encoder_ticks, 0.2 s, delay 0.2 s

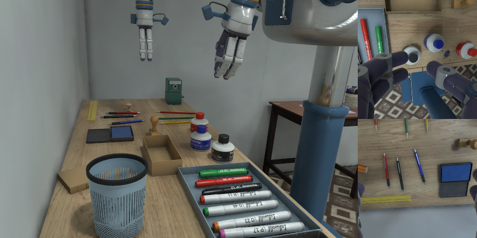R joints 130 -18 76 13 -52 -82, 622 -98 255, 1 -1 -100, 3 100 -1, 126, tips 0 -75 146, 12 74 147, -12 74 147. L joints 153 37 118 -32 -29 94, 489 285 254, 14 -26 -96, -9 -97 25, 21, tips 0 20 145, 12 -19 146, -12 -19 146. Torso joints 830. Camera 749 893 330, -25 -92 -30, -97 25 4
3525,1847,2909,2193,1453,1110,126,0,-75,146,12,74,147,-12,74,147,3786,2466,3390,1686,1714,3113,21,0,20,145,12,-19,146,-12,-19,146,830

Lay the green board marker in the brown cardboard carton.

3525,1847,2909,2193,1453,1110,126,0,-75,146,12,74,147,-12,74,147,3766,2438,3362,1536,1606,3275,21,0,19,145,12,-18,146,-12,-18,146,830
